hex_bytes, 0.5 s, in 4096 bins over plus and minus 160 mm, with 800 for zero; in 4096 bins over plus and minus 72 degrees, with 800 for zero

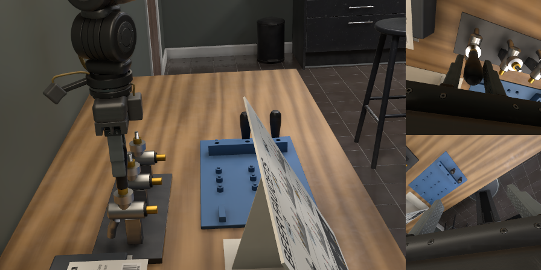R 98 41 1326, 0 100 0, 36 0 93, 110. L -154 387 791, 0 100 0, -7 0 100, 34. Camera 552, -2 40 92, 100 5 0

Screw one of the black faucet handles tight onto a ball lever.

8008008008008008000007F97FC7FF805800361B0F
